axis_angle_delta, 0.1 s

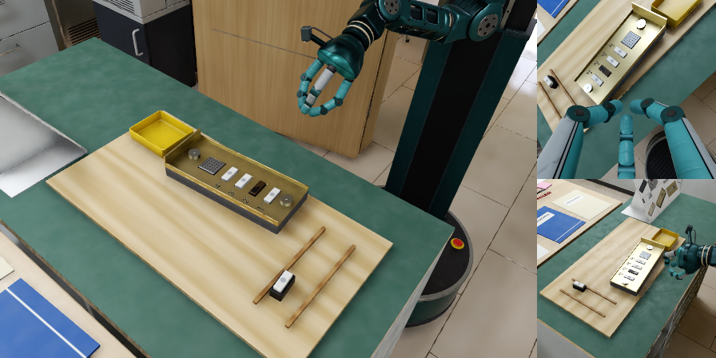R 469 -223 1020, 50 -28 -82, -86 -17 -48, 12, tips 0 -14 152, 12 7 152, -12 7 152. Base. Camera 1204 95 1591, -62 -34 -70, -52 86 4

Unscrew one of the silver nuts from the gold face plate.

position: 0.6 -0.1 -0.3; rotation: 0.03 1.00 0.04 0.4; gripper: 1.2; thumb: 0.0 0.0 0.0; index: 0.0 0.0 0.0; middle: 0.0 0.0 0.0
base: 4.0 -0.1 -1.9
